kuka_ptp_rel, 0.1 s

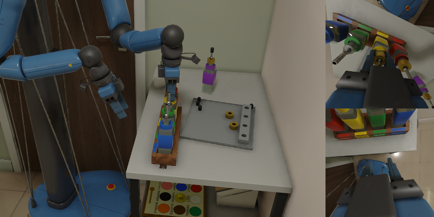R joints -21 -33 135 -1 -76 2, 311 -131 129, 40 14 -91, 32 -95 0, 45. L joints -32 16 98 0 -114 -124, 450 -18 162, 0 0 -100, -40 92 0, 32. Torso joints 825. Base. Camera 770 -1067 807, -26 80 -54, 94 33 2

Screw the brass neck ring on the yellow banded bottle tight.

L: PTP_REL {A1 -0.03, A2 0.01, A3 -0.04, A4 -0.04, A5 0.01, A6 -11.64}
L: GRIP(21.0)
